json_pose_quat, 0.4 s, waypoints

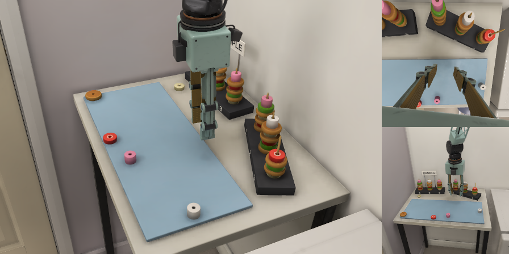R 398 -728 108, -2 -4 -100, -99 17 1, 59. Camera -300 -356 659, 73 -36 -58, -42 -91 2
{"arm": {"position": [0.398, -0.728, 0.108], "rotation": [0.018, 0.645, -0.764, 0.009], "gripper": 0.059}}

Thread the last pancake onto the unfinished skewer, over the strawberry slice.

{"arm": {"position": [0.529, -0.662, 0.093], "rotation": [0.022, 0.751, -0.659, 0.028]}}
